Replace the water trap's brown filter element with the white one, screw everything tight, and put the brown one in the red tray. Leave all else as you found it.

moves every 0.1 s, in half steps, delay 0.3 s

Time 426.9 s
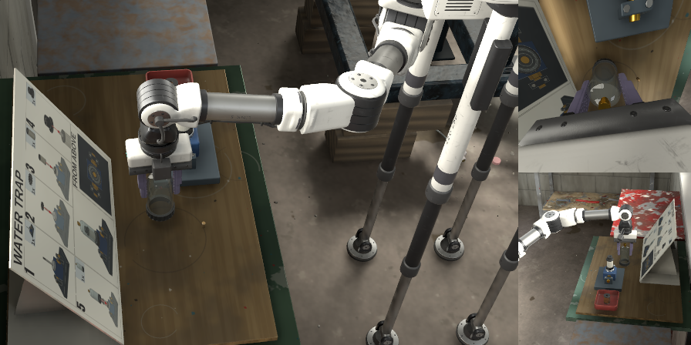C550 R477809504500600500596500528049e564766525

R506400533500458500500
R510406547500460500500
R516422564501460498500
R519440580501460498500
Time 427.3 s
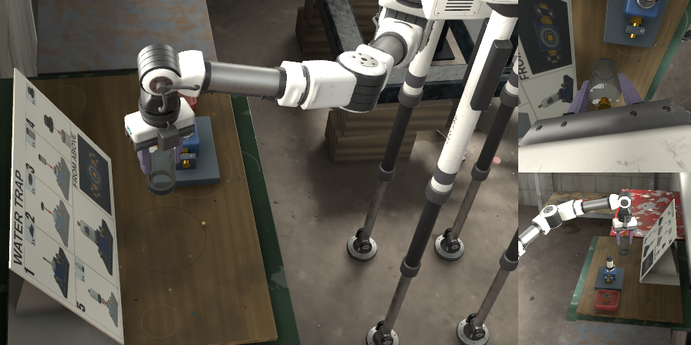C550 R478790508500600500584500555049e562756529

R521462593500458500500
R522480598500458500500
R521494593500460500500e532470504
R517500579501460498500e520486502
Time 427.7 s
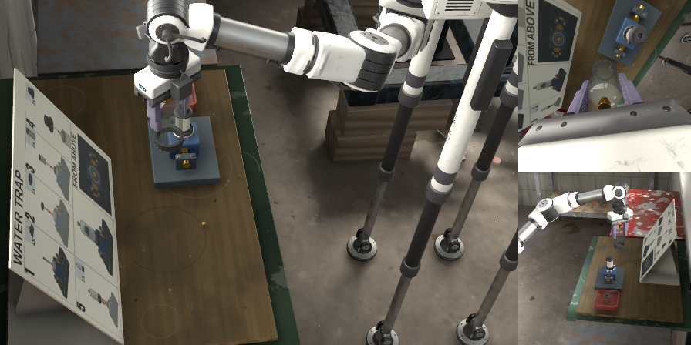C550 R481777523500600500565500576049e567747531

R513502558503458499500e507502495
R509504537503460499500e506506494
R505502519500474500500
hold
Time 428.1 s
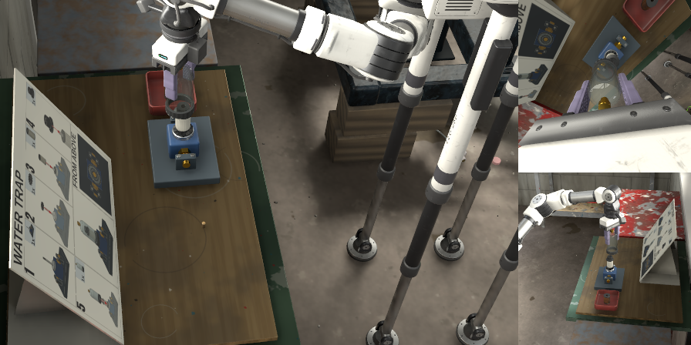C550 R485776538500600499543501590049e571743532

hold
hold
hold
hold
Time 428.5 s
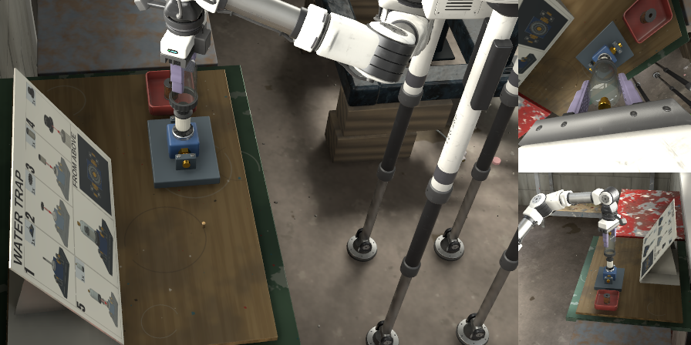C550 R486776542500600500529500596049e572744531

R500516500500484500500
R500534500500468500500
R500554500502460501500e504532481
R500564500502460501500e502544476
R498562499500458500500e504534481
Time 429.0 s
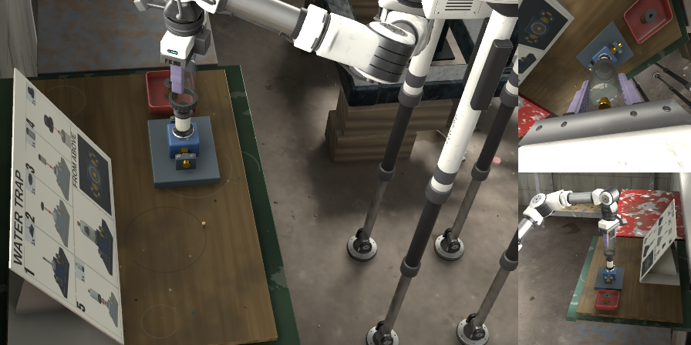C550 R486779542500600500522500597049e573744531

R500548500500460500500
R502534501500476500500
R500528500500490500500
R500524500
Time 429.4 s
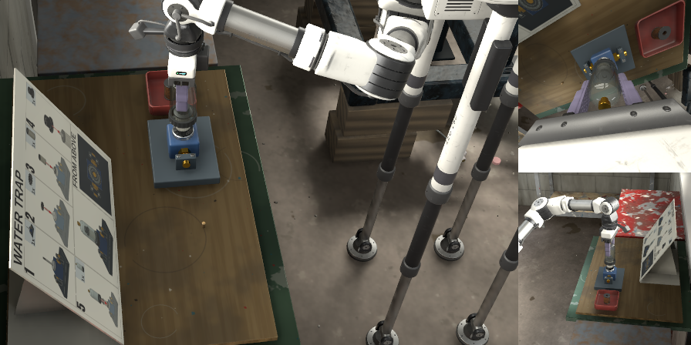C550 R485791542500600500494500600049e573751527

R500522500
R500512500
hold
hold
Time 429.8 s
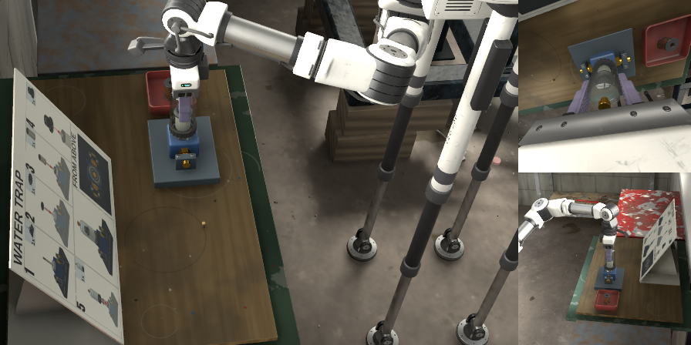C550 R486796542500600500486500599049e574752526

R500504500500546500500
R500504500500592500500
R500504500500618500500
R500504500500620500500
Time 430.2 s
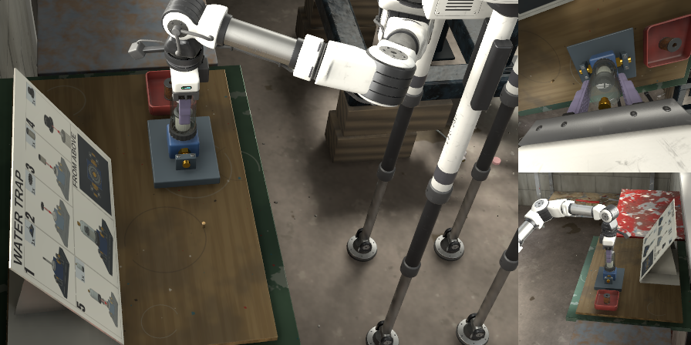C550 R486797542500600500487500599049e574753526

R500504500500620500500
R500504500502618501500
R500504500502618501500
R500504500502620501500e501502498
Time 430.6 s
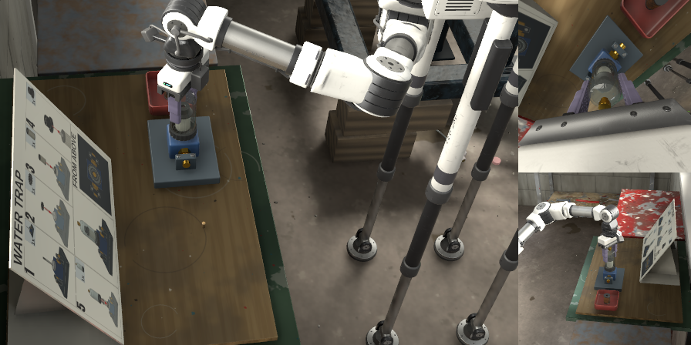C550 R486797542500600500554500584049e573758525

R500504500502620501500
R500504500502620501500
R500502500502618501500e503502499
R500502500502618501500e502496501
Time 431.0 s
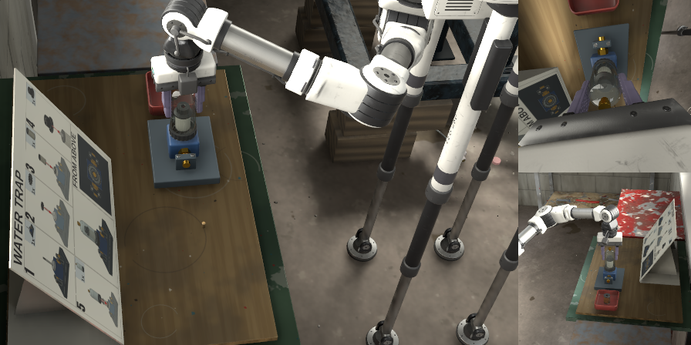C550 R486797542500600500598500518049e571761524

R500502500502618501500
R500502500502620501500e500498500
R500502500502618501500
R500502500502610501512e501504498
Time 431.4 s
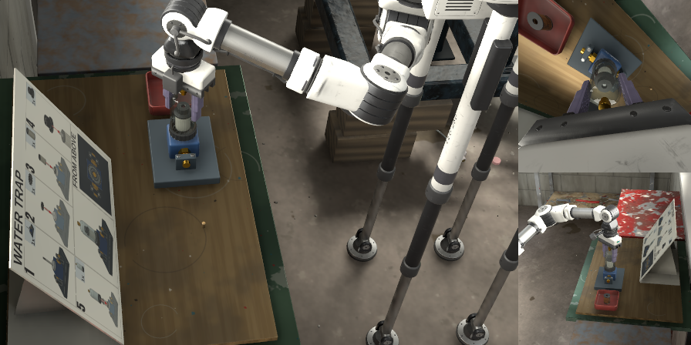C550 R486797542500600500580500439049e571761524

R500502500500572500500
hold
hold
R500500500502500501500
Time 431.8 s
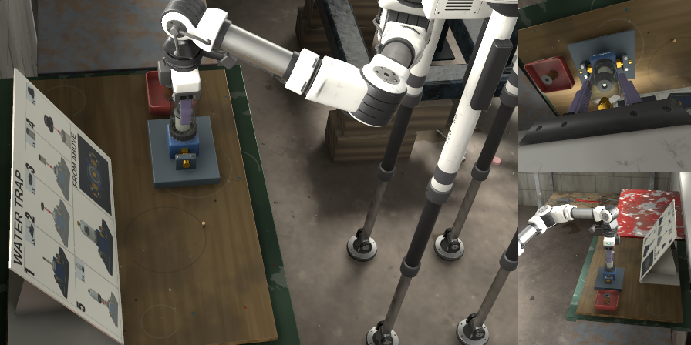C550 R486797542500600500503500400049e571762524

hold
R500498500500492500500
R500500500500454500500
R500500500500412500500
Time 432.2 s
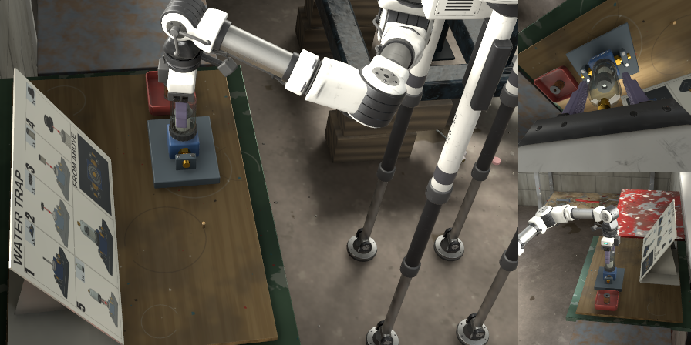C550 R486797542500600500497500400061e571762523

R500500500500388500500
R500500500501384498500
R500500500501384498500
R500500500500382500500
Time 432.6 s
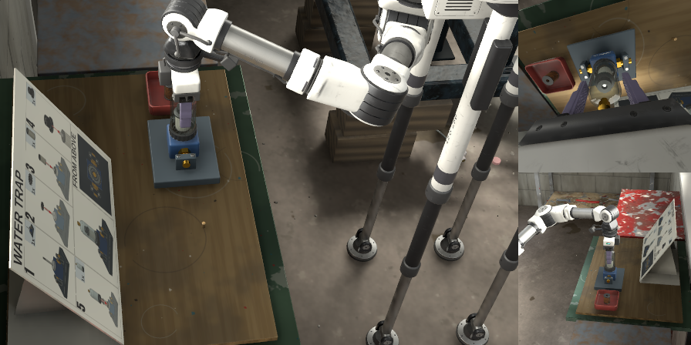C550 R486797542500600500537500407061e572760524

R500498500500382500500e509464512
R500500500500382500500e506472510
R500500500500384500500e501494503
R500500500500384500500
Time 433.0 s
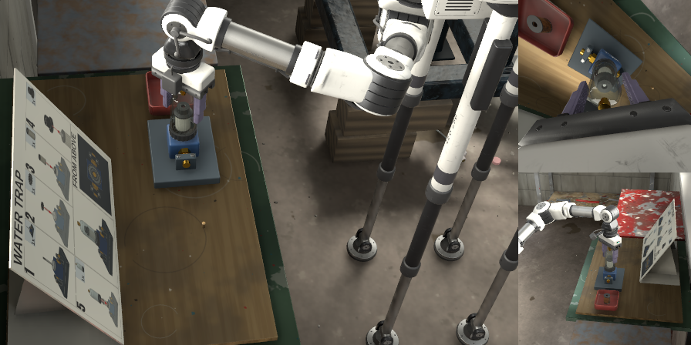C550 R485797542500600500589500454061e573756525

R500500500500384500500e499506497
R500498500500382500500
R499502502500382500500e502496501
R500500500500382500500e500500500
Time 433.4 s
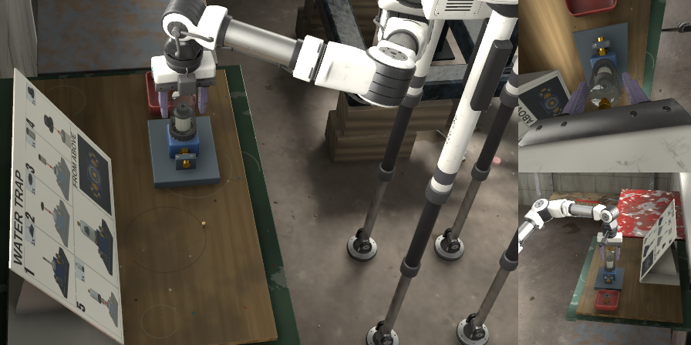C550 R486797542500600500590500544061e574752526

R500500500500384500500
R500500500500384500500e499506497
R500500500500382500500
R500502500500382500500e497506498
